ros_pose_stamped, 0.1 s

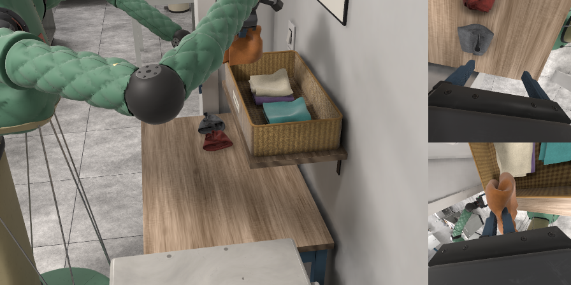R 744 -72 1346, -1 57 -82, 1 -82 -57, 13. L 595 409 933, 0 -20 -98, -100 -1 0, 102. Base. Camera 495 -1550 1871, 9 85 -52, 99 -12 -3
right_pose: {position: {x: 0.7443, y: -0.0722, z: 1.3459}, orientation: {x: -0.953, y: -0.006, z: 0.005, w: 0.301}}
right_gripper: {position: 0.0126}
left_pose: {position: {x: 0.5945, y: 0.4087, z: 0.9330}, orientation: {x: 0.707, y: -0.700, z: 0.070, w: 0.070}}
left_gripper: {position: 0.1025}
base: {forward: 0.0000, left: 0.0000, turn_left: 0.000}

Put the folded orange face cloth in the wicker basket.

right_pose: {position: {x: 0.7860, y: -0.0876, z: 1.3434}, orientation: {x: -0.961, y: -0.006, z: 0.004, w: 0.276}}
right_gripper: {position: 0.0065}
left_pose: {position: {x: 0.6138, y: 0.3942, z: 0.9261}, orientation: {x: 0.708, y: -0.701, z: 0.059, w: 0.057}}
